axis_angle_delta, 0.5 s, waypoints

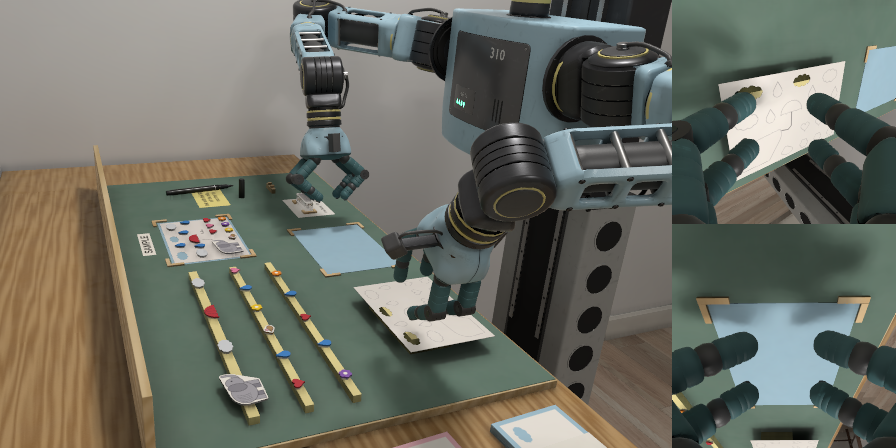R 336 -104 63, 0 26 -97, -100 -1 0, 30, tips 19 -22 109, 19 24 110, -19 24 110, -19 -24 110. L 378 302 108, 0 -57 -82, 0 -82 57, 32, tips 19 22 131, 19 -26 132, -19 -26 132, -19 26 132. Base. Camera 737 875 451, -36 -85 -37, -93 37 5

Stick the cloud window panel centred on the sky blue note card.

right position: 0.0 0.0 0.0; gripper: 1.5; thumb: 0.0 0.7 -0.2; index: 0.0 -1.1 -0.4; middle: 0.0 -1.1 -0.4; ring: 0.0 1.1 -0.4
left position: -3.9 4.5 -3.3; rotation: -1.00 0.00 0.01 15.6; gripper: 1.3; thumb: 0.0 -0.9 -0.1; index: 0.0 1.1 -0.1; middle: 0.0 1.1 -0.1; ring: 0.0 -1.2 -0.1
base: 0.0 0.0 0.0
